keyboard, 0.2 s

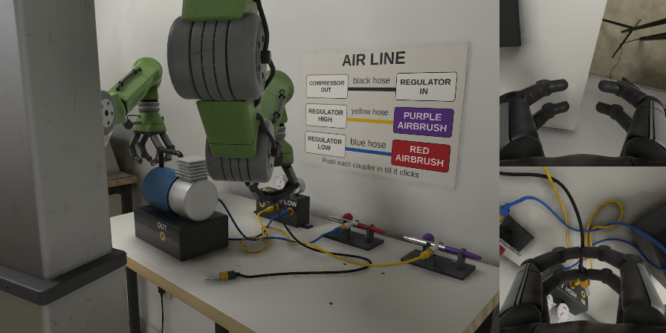R 51 269 926, 1 100 5, -99 1 -13, 0, tips 18 -7 130, 18 6 130, -18 12 129, -18 -13 129. L -284 227 1168, 0 100 0, -82 0 58, 40, tips 19 28 130, 18 -28 131, -18 -28 131, -18 28 131. Base. Camera 362, 0 20 98, 100 0 0

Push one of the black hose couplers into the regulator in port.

R> a16 f4 w27 i1 e14 l1
